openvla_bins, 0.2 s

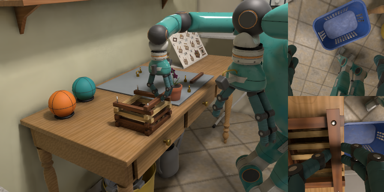R 65 -3 1000, 7 92 39, 83 16 -53, 12, tips 0 -15 145, 12 14 147, -12 14 146. L 220 63 586, 5 92 39, -50 -32 81, 126, tips 0 75 145, 12 -74 147, -12 -74 147. Base. Camera 514, -5 -92 -39

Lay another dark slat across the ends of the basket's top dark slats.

128 131 129 126 128 128 0 128 115 135 128 138 133 128 138 132 128 128 128 128 128 128 255 128 128 128 128 128 128 128 128 128 128 128 128
